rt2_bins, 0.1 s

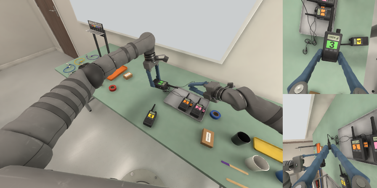R 599 -243 173, 75 44 -49, -26 -49 -83, 8. L 641 -24 153, -13 -27 -95, -85 53 -3, 54. Camera 98 9 625, 67 8 -74, 11 -99 0

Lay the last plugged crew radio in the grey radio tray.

0 125 127 130 128 128 128 255 126 120 129 127 138 151 164
